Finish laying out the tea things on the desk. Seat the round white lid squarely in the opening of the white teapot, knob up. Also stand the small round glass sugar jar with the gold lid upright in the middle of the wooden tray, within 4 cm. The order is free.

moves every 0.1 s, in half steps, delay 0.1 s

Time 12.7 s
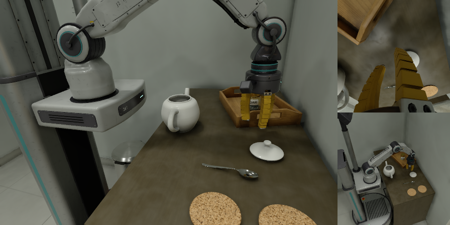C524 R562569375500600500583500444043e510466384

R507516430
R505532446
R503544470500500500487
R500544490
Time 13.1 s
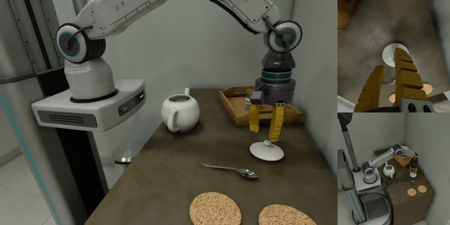C524 R563572363500600500583500444043e511472377

R499532496
R499516498
hold
R500500500
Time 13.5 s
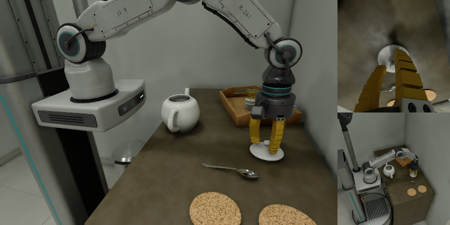C524 R563580361500600500583500444035e513477375

R500500500500500500468
hold
hold
hold
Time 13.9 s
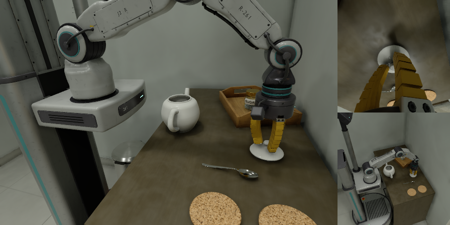C524 R563580361500600500583500444021e513477375

hold
hold
R499498498
R499488498
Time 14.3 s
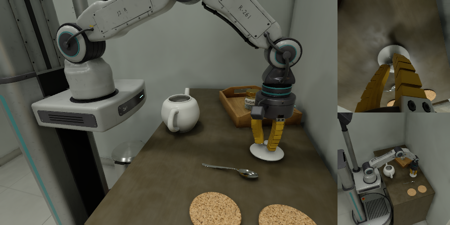C524 R563579361500600500583500444017e513477375

R499472498
R500448500
R497436500
R497442500
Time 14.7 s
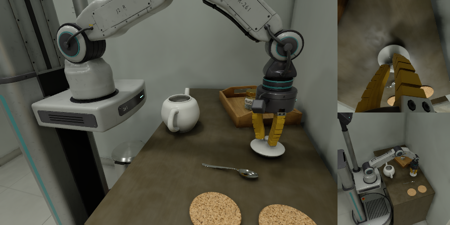C524 R563576361500600500583500444016e512473376

R499460498
R500480500
hold
hold
